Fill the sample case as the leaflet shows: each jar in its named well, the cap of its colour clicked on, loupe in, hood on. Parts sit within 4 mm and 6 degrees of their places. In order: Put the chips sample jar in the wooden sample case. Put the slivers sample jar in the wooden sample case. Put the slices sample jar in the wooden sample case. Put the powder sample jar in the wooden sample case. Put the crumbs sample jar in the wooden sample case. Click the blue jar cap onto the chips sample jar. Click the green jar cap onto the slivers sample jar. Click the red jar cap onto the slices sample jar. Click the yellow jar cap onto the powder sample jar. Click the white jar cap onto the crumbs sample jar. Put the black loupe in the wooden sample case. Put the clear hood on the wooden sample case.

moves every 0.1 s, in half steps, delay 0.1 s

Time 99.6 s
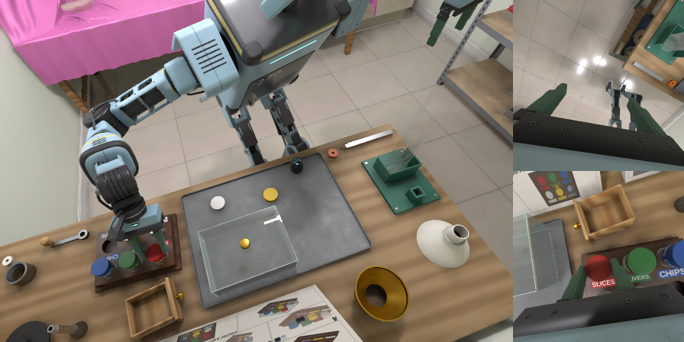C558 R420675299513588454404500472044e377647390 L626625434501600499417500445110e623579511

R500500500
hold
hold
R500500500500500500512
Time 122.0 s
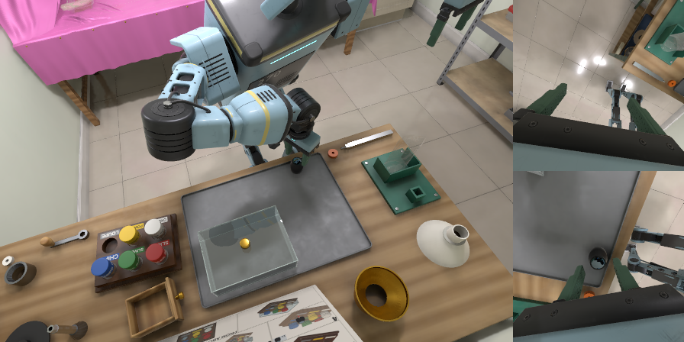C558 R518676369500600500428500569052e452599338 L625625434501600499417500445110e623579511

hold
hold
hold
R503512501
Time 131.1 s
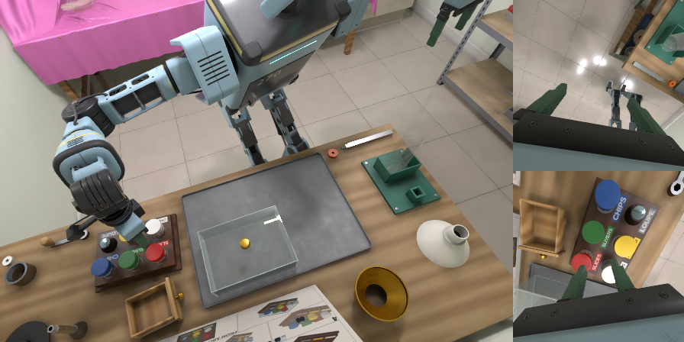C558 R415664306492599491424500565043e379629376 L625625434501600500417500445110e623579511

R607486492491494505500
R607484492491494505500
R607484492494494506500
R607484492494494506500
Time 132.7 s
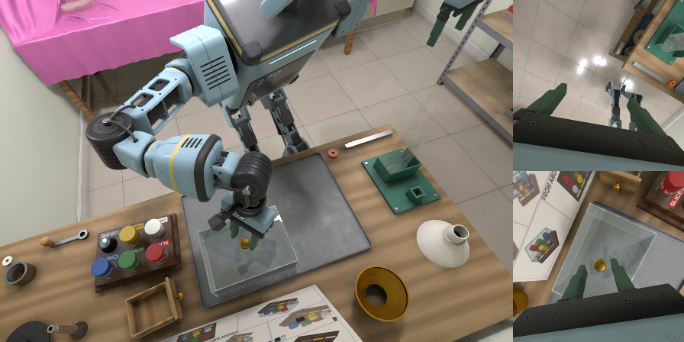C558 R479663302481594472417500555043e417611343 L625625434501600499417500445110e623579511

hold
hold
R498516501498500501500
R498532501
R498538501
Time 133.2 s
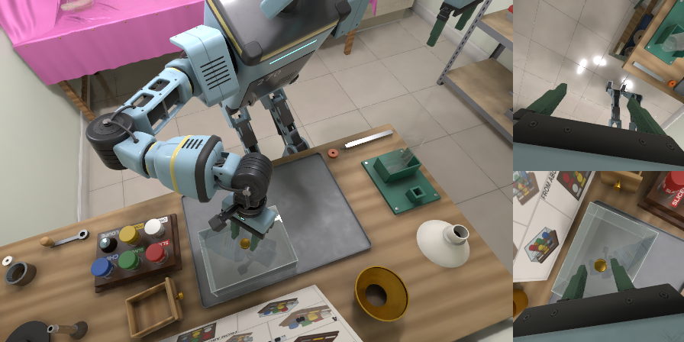C558 R479664302481594471417500555043e417612342 L625625434501600499417500445110e623579511

R500530500500502500500
R500518500
hold
hold
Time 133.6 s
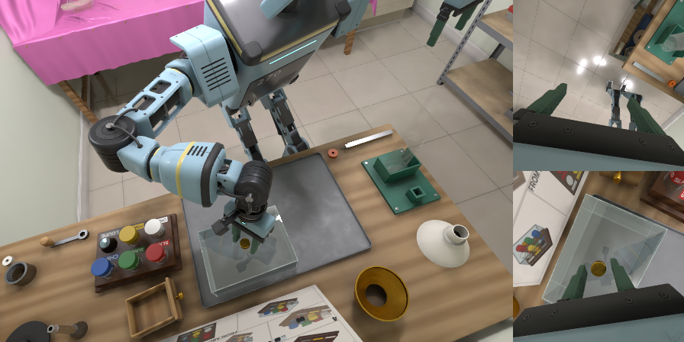C558 R479671302480594471417500556043e417613342 L625625434501600499417500445110e623579511

R501500502500500500468
hold
R500500500
hold
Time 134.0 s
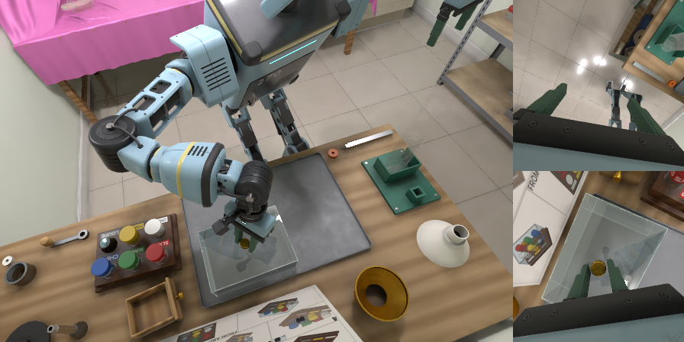C558 R479671302480594471417500556026e417613342 L625625434501600499417500445110e623579511

hold
hold
R497482499
R496464499
R487440500e484488509
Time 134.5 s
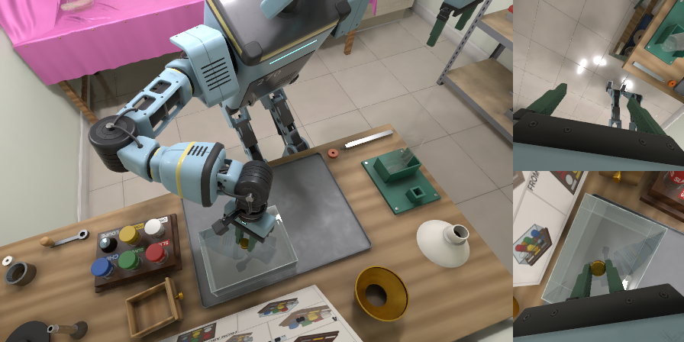C558 R479670302480594471417500556025e417613342 L625625434501600500417500445110e623579511

R473426502e475488514
R454426502
R438434503
R425450503
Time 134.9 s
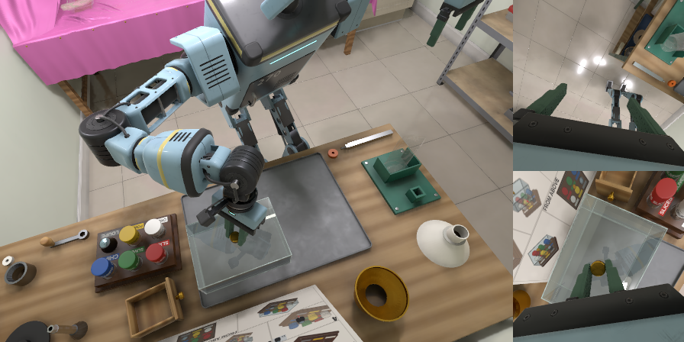C558 R474656302481594471417500556025e412610345 L626625434501600499417500445110e623579511

R415462505
R404474504498504501500
R394482505498506501500
R391488506
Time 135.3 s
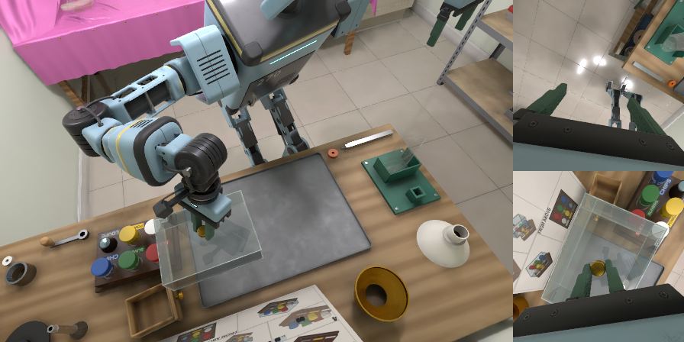C558 R455648303481594471418500557025e399612354 L626625434501600499417500445110e623579511

R391492506500504500500
R391496506500504500500
R392498506500504500500
R401500505500506500500
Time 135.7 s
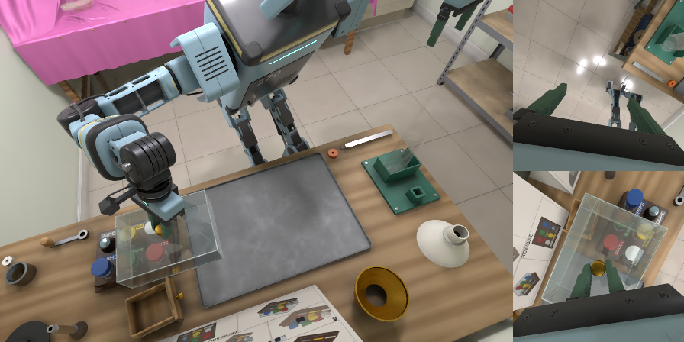C558 R432646304480594472419501559025e386621366 L625625434501600499417500445110e623579511

R413502505
R430506504501504502500e479520532
R444510504
R453518503
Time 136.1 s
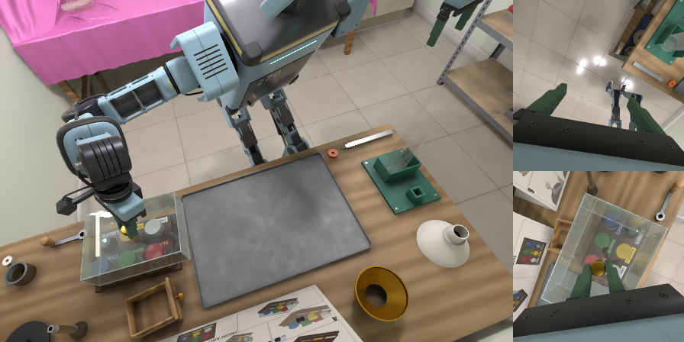C558 R413648305480594473421500561025e380628375 L625625434501600499417500445110e623579511

R454524502498500501500
R461532502
R471538501
R482538502
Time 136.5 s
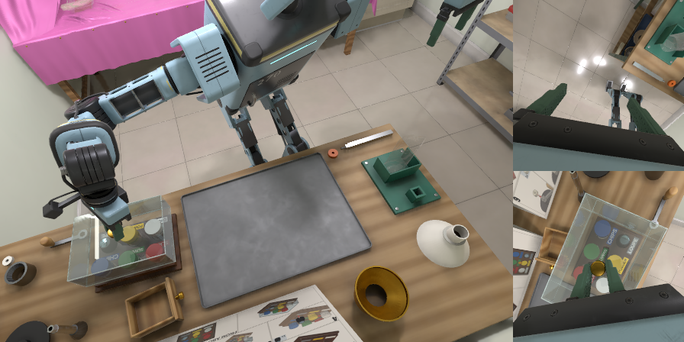C558 R403653306479594473421500562025e377632381 L625625434501600499417500445110e623579511

R490532503
R498520501
R500510500
hold
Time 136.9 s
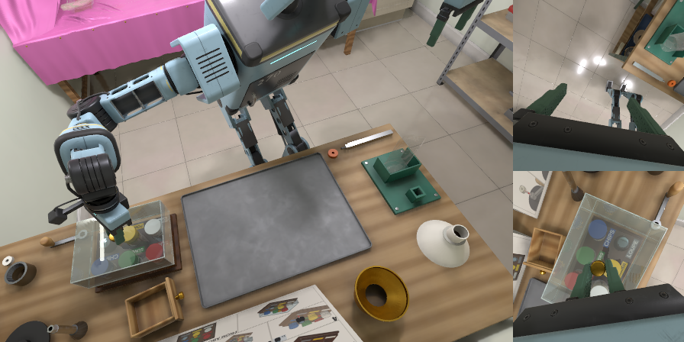C558 R400660306479594473421500562025e376635384 L625625434501600499417500445110e623579511

hold
hold
R501506502
R501514504502502499500
R501516502
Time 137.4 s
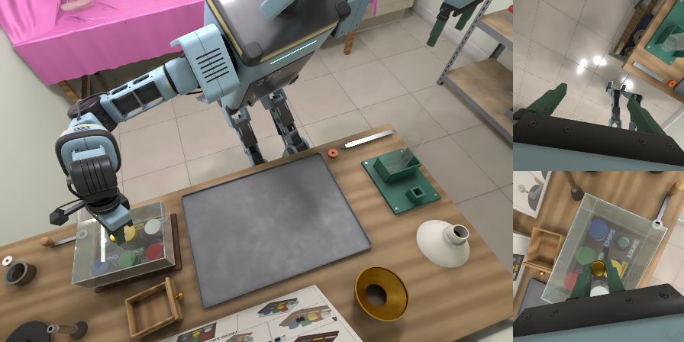C558 R400662306479594473421500562025e376635384 L625625434501600499417500445110e623579511

R500512500
R500510500
R501512502
R501514502
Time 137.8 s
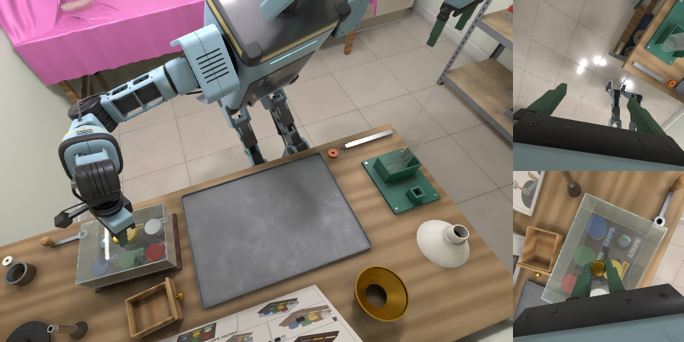C558 R400665306479594474422500562025e376635385 L625625434501600500417500445110e623579511

R501514502
R500512500
R500510500
R500506500
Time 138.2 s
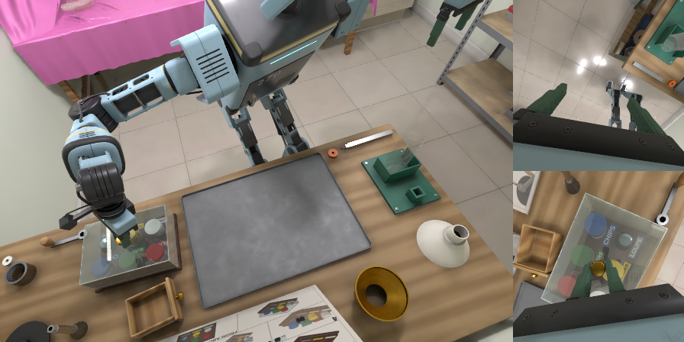C558 R400668306479594474422500562025e375636386 L625625434501600499417500445110e623579511

hold
hold
R500498500
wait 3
R500500500500500500519
hold
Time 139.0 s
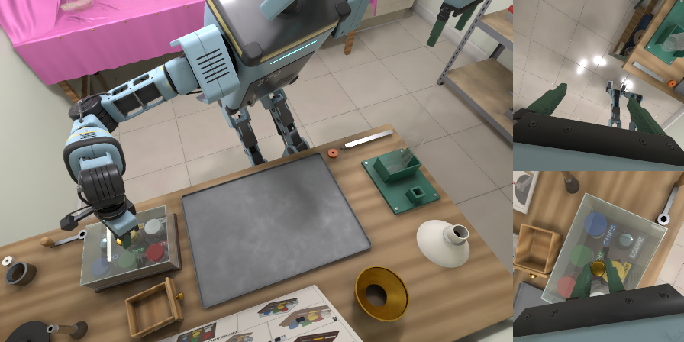C558 R400669306479594474422500562025e375636386 L625625434501600499417500445110e623579511

hold
hold
hold
hold
R500486500
